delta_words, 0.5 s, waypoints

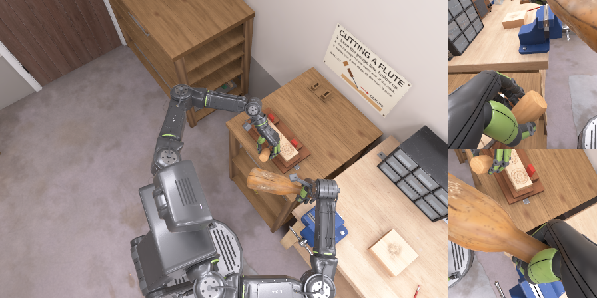R 260 1203 341, -29 90 -33, 30 41 86, 0, tips 15 47 121, 22 49 125, 5 43 122, -13 47 122, -27 47 109. L 150 1288 567, -16 92 -37, -89 4 46, 32, tips 16 -23 124, 21 -71 125, 4 -70 125, -12 -65 122, -28 -66 110. Base. Camera 2278, -2 91 42, 100 2 0

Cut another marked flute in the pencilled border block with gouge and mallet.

R away 4 tipaway 1 cw 1 tipleft 1t508534479i495464476m501493496l501499500 L tipaway 0 close 15t501464486i499522493m500512495r500505498l500500500 B500500500
